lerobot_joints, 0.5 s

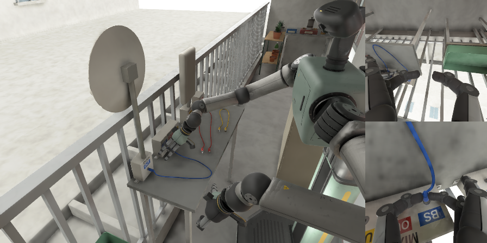R joints 50 18 -57 76 -49 -53 28, 699 -45 42, 55 11 -83, 19 95 25, 8, tips 0 -15 129, 23 79 145, 0 11 131, -23 77 145. L joints 108 100 -114 125 -56 0 5, 443 400 169, 43 -29 -86, 34 93 -14, 22, tips 0 21 129, 23 -101 131, 0 -19 131, -23 -103 129. Torso joints 759. Base. Camera 386 882 866, 21 -81 -55, -97 -23 -3
{"right_j1.pos": 49.9, "right_j2.pos": 18.0, "right_j3.pos": -57.2, "right_j4.pos": 75.7, "right_j5.pos": -48.6, "right_j6.pos": -53.2, "right_j7.pos": 27.9, "right_grip.pos": 6, "right_thumb_x.pos": 0.0, "right_thumb_y.pos": -14.6, "right_thumb_z.pos": 128.5, "right_index_x.pos": 23.0, "right_index_y.pos": 78.6, "right_index_z.pos": 144.7, "right_middle_x.pos": 0.0, "right_middle_y.pos": 10.7, "right_middle_z.pos": 130.8, "right_ring_x.pos": -23.0, "right_ring_y.pos": 76.8, "right_ring_z.pos": 145.0, "left_j1.pos": 108.2, "left_j2.pos": 100.1, "left_j3.pos": -113.7, "left_j4.pos": 124.7, "left_j5.pos": -56.3, "left_j6.pos": -0.3, "left_j7.pos": 5.2, "left_grip.pos": 18, "left_thumb_x.pos": 0.0, "left_thumb_y.pos": 20.6, "left_thumb_z.pos": 128.8, "left_index_x.pos": 23.0, "left_index_y.pos": -100.9, "left_index_z.pos": 130.8, "left_middle_x.pos": 0.0, "left_middle_y.pos": -19.3, "left_middle_z.pos": 130.9, "left_ring_x.pos": -23.0, "left_ring_y.pos": -102.8, "left_ring_z.pos": 129.0, "t1.pos": 758.6, "forward.pos": 0.0, "left.pos": 0.0, "turn_left.pos": 0.0}

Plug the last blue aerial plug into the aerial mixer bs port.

{"right_j1.pos": 50.5, "right_j2.pos": 17.7, "right_j3.pos": -57.2, "right_j4.pos": 74.2, "right_j5.pos": -48.1, "right_j6.pos": -52.4, "right_j7.pos": 27.1, "right_grip.pos": 0, "right_thumb_x.pos": 0.0, "right_thumb_y.pos": 0.4, "right_thumb_z.pos": 118.4, "right_index_x.pos": 23.0, "right_index_y.pos": 77.6, "right_index_z.pos": 144.7, "right_middle_x.pos": 0.0, "right_middle_y.pos": -11.8, "right_middle_z.pos": 114.3, "right_ring_x.pos": -23.0, "right_ring_y.pos": 76.9, "right_ring_z.pos": 145.7, "left_j1.pos": 108.2, "left_j2.pos": 100.0, "left_j3.pos": -113.8, "left_j4.pos": 124.7, "left_j5.pos": -56.2, "left_j6.pos": -0.3, "left_j7.pos": 5.3, "left_grip.pos": 18, "left_thumb_x.pos": 0.0, "left_thumb_y.pos": 20.6, "left_thumb_z.pos": 128.9, "left_index_x.pos": 23.0, "left_index_y.pos": -102.8, "left_index_z.pos": 128.8, "left_middle_x.pos": 0.0, "left_middle_y.pos": -19.3, "left_middle_z.pos": 130.9, "left_ring_x.pos": -23.0, "left_ring_y.pos": -102.0, "left_ring_z.pos": 129.7, "t1.pos": 758.6, "forward.pos": 0.0, "left.pos": 0.0, "turn_left.pos": 0.0}
